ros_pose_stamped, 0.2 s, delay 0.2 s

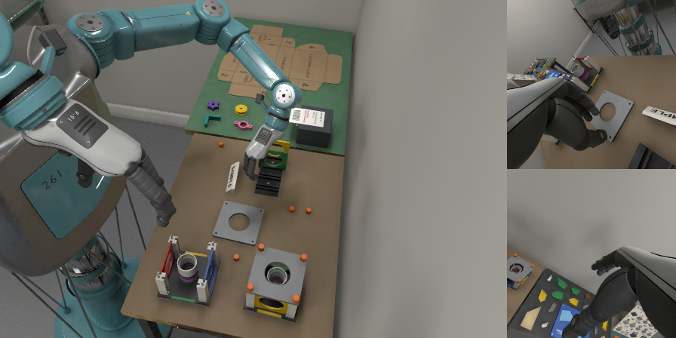R 413 -138 592, 0 0 -100, 100 0 0, 96, tips 15 -12 123, 21 106 124, 4 106 125. L 415 327 144, 1 -1 -100, 22 98 -1, 27, tips 15 -26 124, 21 -68 126, 4 -68 126. Base. Camera 663 -356 997, -23 61 -76, 92 39 3
right_pose: {position: {x: 0.4129, y: -0.1376, z: 0.5921}, orientation: {x: -0.707, y: -0.708, z: 0.000, w: 0.000}}
right_gripper: {position: 0.0960}
right_thumb: {thumb_x: 0.0150, thumb_y: -0.0120, thumb_z: 0.1231}
right_index: {index_x: 0.0212, index_y: 0.1056, index_z: 0.1243}
right_middle: {middle_x: 0.0040, middle_y: 0.1063, middle_z: 0.1253}
left_pose: {position: {x: 0.4155, y: 0.3270, z: 0.1437}, orientation: {x: 0.110, y: 0.994, z: -0.004, w: 0.007}}
left_gripper: {position: 0.0267}
left_thumb: {thumb_x: 0.0151, thumb_y: -0.0261, thumb_z: 0.1242}
left_index: {index_x: 0.0211, index_y: -0.0680, index_z: 0.1258}
left_middle: {middle_x: 0.0043, middle_y: -0.0676, middle_z: 0.1256}
base: {forward: 0.0000, left: 0.0000, turn_left: 0.000}

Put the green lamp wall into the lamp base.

right_pose: {position: {x: 0.4129, y: -0.1377, z: 0.5921}, orientation: {x: -0.707, y: -0.708, z: 0.000, w: 0.000}}
left_pose: {position: {x: 0.4167, y: 0.4331, z: 0.1261}, orientation: {x: -0.065, y: 0.998, z: 0.001, w: 0.002}}
left_gripper: {position: 0.0270}
left_thumb: {thumb_x: 0.0153, thumb_y: -0.0258, thumb_z: 0.1242}
left_middle: {middle_x: 0.0043, middle_y: -0.0676, middle_z: 0.1255}
